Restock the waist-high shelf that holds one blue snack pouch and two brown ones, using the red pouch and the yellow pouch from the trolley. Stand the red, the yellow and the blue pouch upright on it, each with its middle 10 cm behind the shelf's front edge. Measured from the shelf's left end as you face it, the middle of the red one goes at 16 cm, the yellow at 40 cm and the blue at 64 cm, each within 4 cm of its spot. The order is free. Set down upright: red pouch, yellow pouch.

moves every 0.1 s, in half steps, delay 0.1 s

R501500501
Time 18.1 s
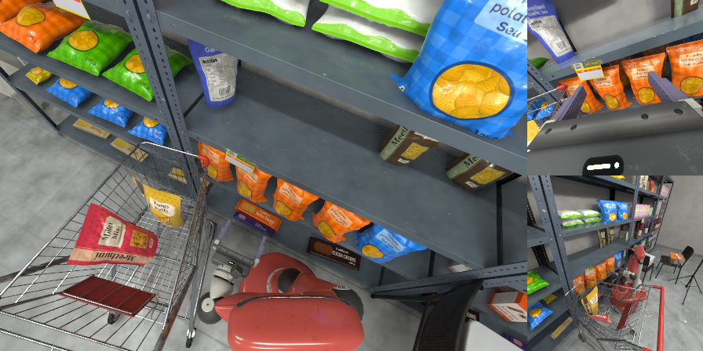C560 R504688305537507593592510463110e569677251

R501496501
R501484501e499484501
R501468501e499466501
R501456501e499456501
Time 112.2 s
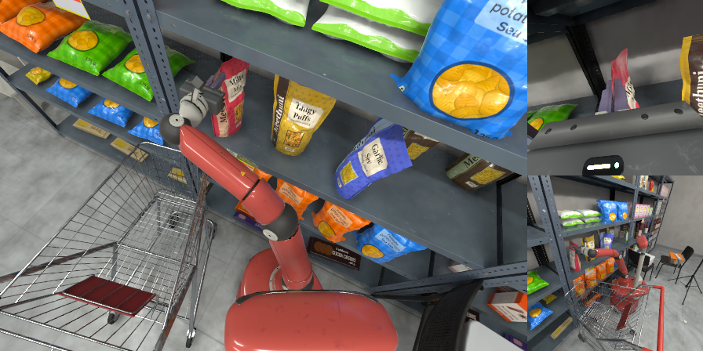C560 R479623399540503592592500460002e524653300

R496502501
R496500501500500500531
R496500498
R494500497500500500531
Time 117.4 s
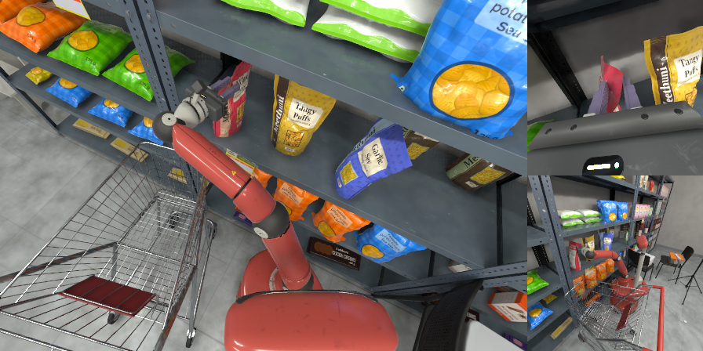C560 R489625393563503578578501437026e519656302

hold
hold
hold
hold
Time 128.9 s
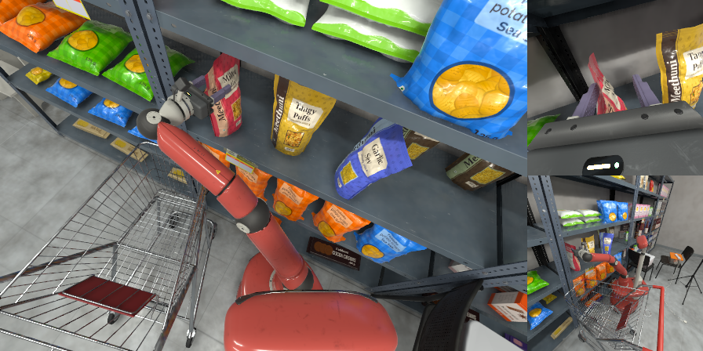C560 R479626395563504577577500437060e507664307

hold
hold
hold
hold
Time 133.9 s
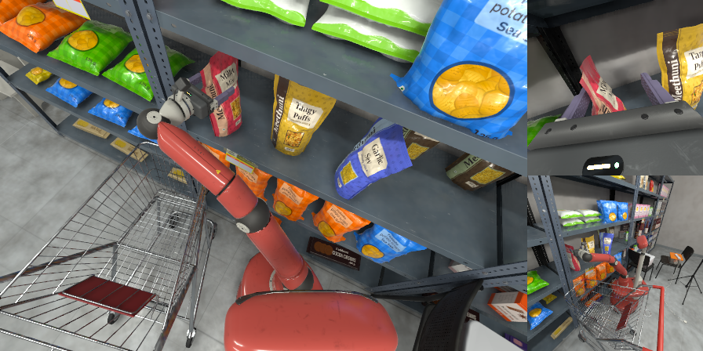C560 R479626395563504577578500437082e507664308

R504498502
R504498502500500500476
R504498502
hold
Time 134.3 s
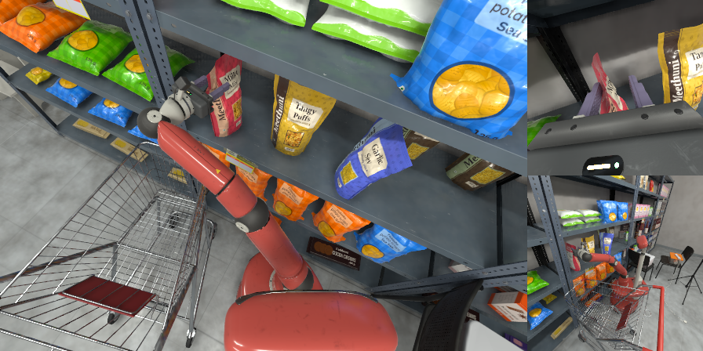C560 R479626396563504577578500437043e506665308

R504500502
R503500500500500500481
hold
hold
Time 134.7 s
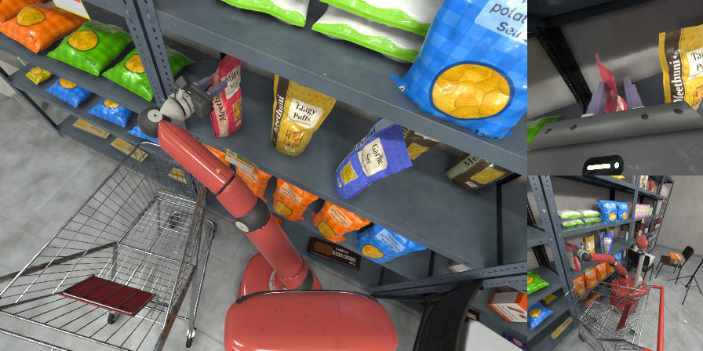C560 R479626396563504577578500437024e506665308

R503498500
R503498500500500500476
hold
hold
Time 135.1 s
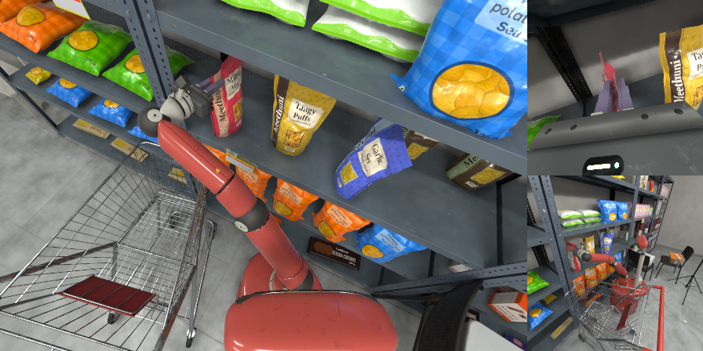C560 R479626397563503577578500437003e506665309

hold
R503500497
R500500492501500499500
R497500481503500497500
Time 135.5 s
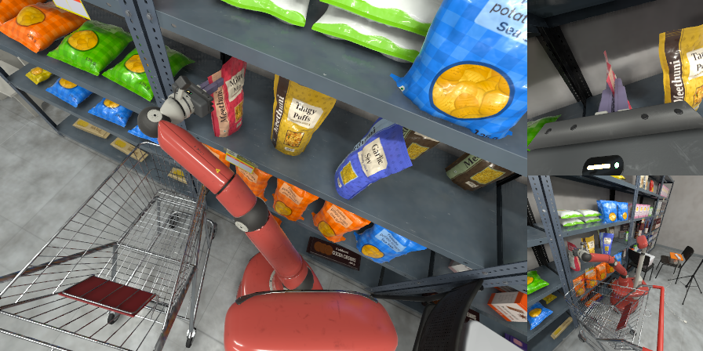C560 R479626396563503577577500437002e506665309

R493500471506500495500
R490500466509500495500
R486502464510500493500
R483504464509500492500
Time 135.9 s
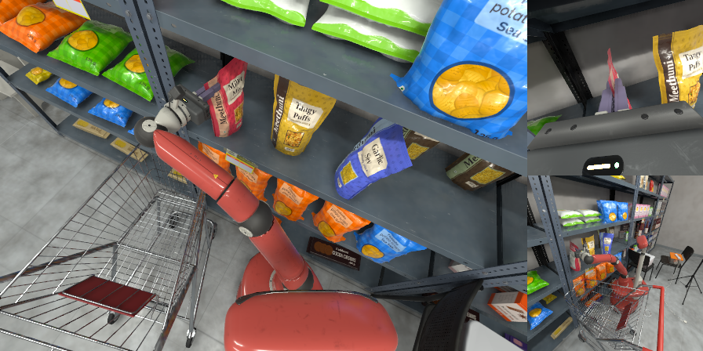C560 R476626390563497577578500437002e509662304

R482506465509500492500e502496490
R480506467509500495500e499500493
R479508471510500493500
R479508471509500492500
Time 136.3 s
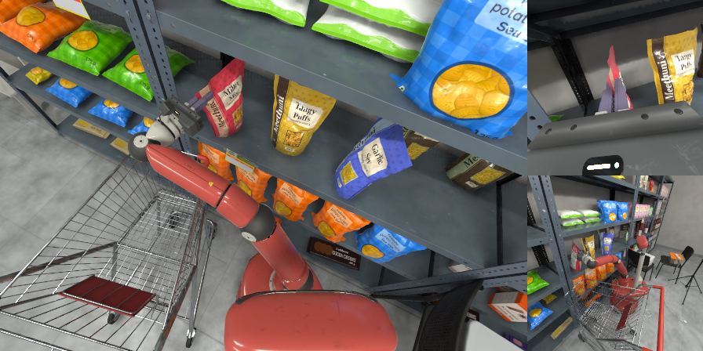C560 R471628384563488577578500437002e510660301

R483506475507500493500
R490504483
R495502491501500499500
R500500497
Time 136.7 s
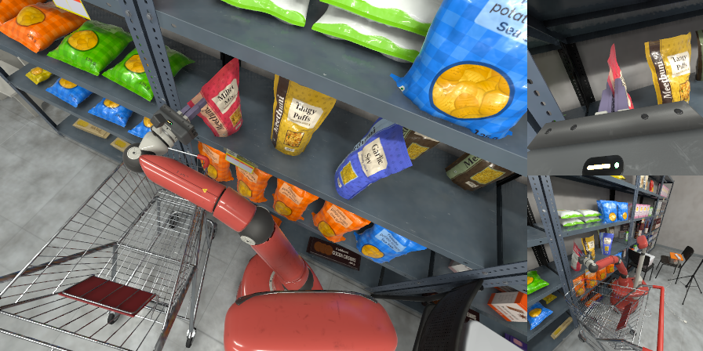C560 R468629379562482576578500437002e509660299

hold
hold
hold
hold
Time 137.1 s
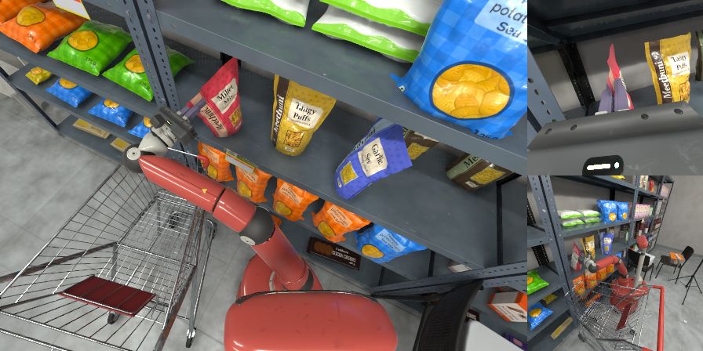C560 R467630379562482576578500437002e509660299

hold
hold
hold
hold
hold
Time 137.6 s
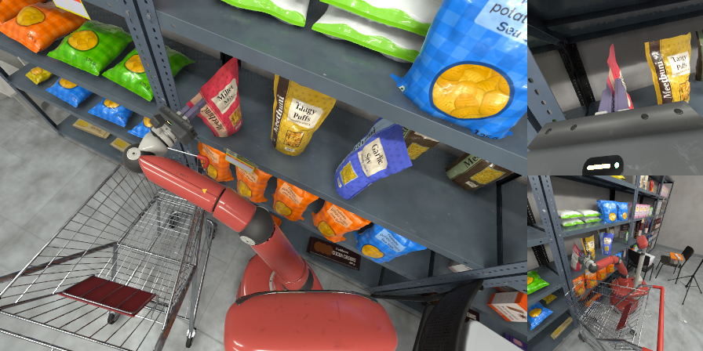C560 R467630379562482576578500437002e509660299

hold
hold
hold
hold
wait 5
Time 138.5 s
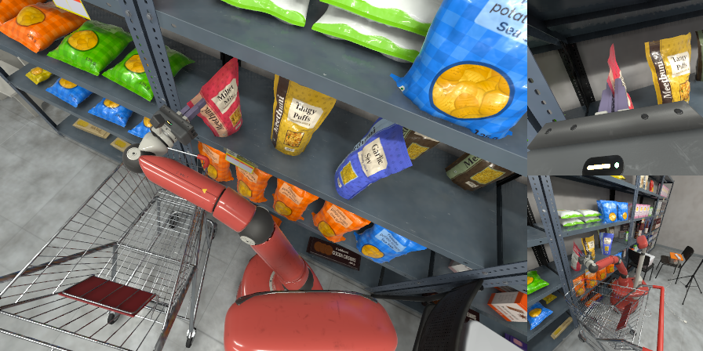C560 R467630379562482576578500437002e509660299

hold
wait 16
R508492503499502501500
R514486509496502504500
R523482517493500507500
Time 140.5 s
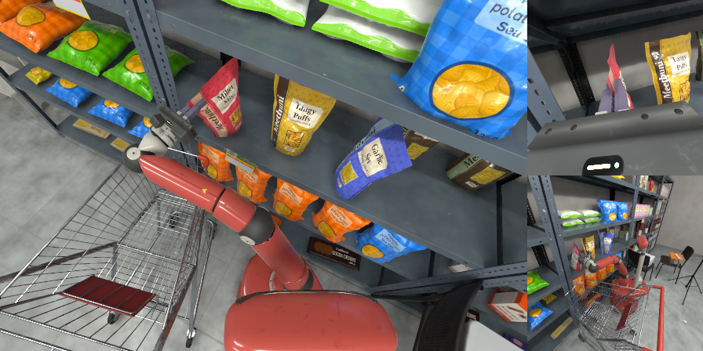C560 R468629379562482576577500437002e509660299

R529476523491500508500
R531474523490500509500
R529476523490500509500
R531478523490500509500
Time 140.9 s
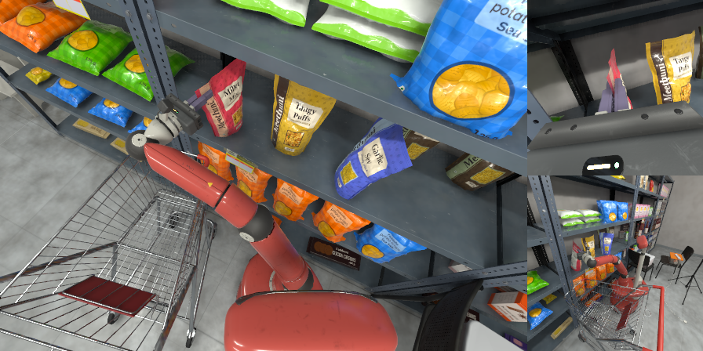C560 R473625384563491577577500436002e509661301

R531482523491500508500
R527488521493500507500
R526494520493500507500
R521506511
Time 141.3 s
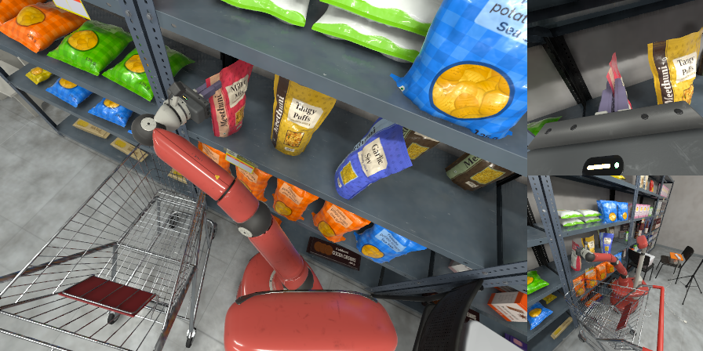C560 R479622389564500577577500436002e508663305

R515516505499500501517
R511514501
R508508503500500500528
R507504505
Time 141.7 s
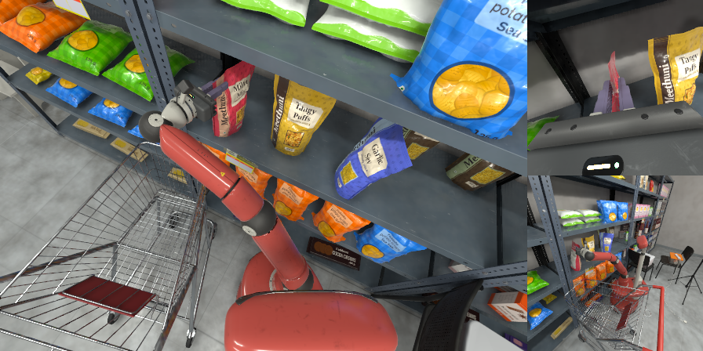C560 R482624391564503577577500436019e511661305

R507502505500500500512
hold
R506500500499500501505
R506500500
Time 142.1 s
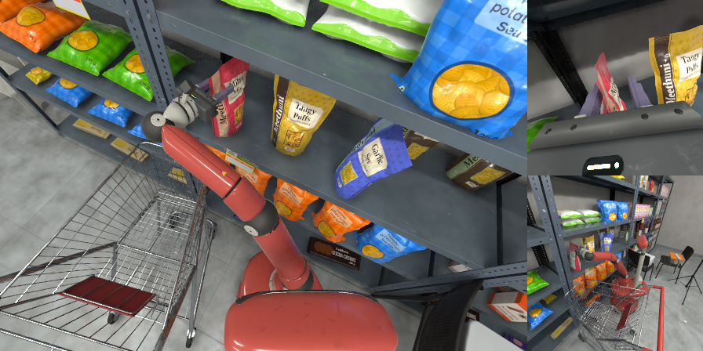C560 R482625392564503577577500436045e512660305

R504500502500500500500
hold
hold
R504498499
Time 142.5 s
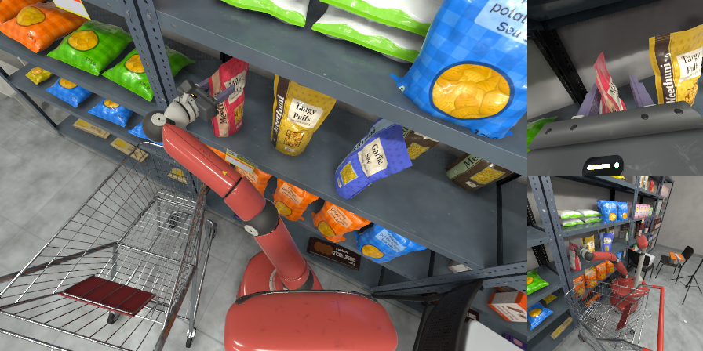C560 R483625393564503577577500436050e512660305

hold
hold
hold
hold
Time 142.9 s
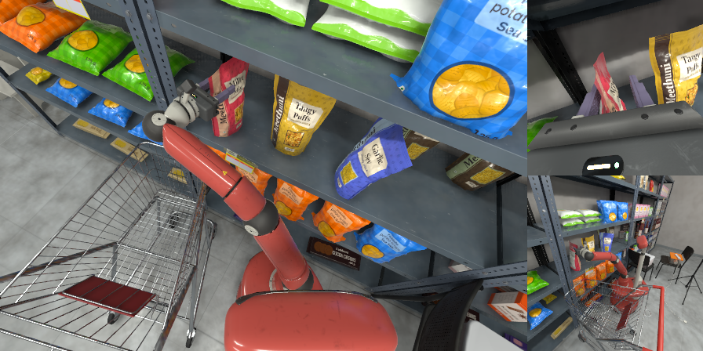C560 R483625393564503577577500436050e512660305

hold
hold
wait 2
R503498497500500500506
R501498499
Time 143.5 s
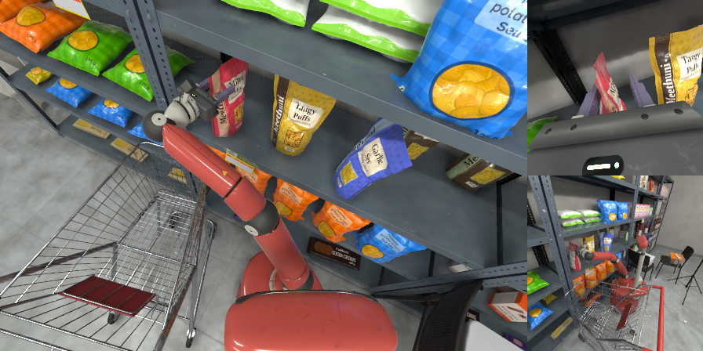C560 R483625393564503577577500436050e512660305

hold
hold
R503498500500500500506
hold
